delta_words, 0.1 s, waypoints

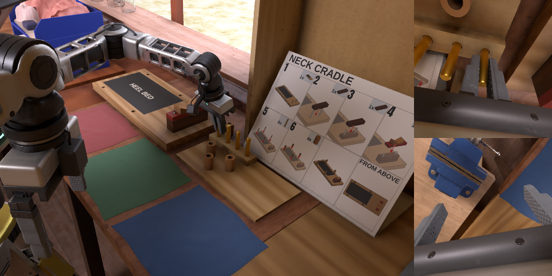R -191 362 358, 0 100 0, 8 0 100, 110. L 45 574 911, 21 97 16, -62 0 79, 11. Base. Camera 1517, 1 56 83, 100 -1 0

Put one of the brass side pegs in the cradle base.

R right 0 L up 5 tipaway 0 close 11 B500500500
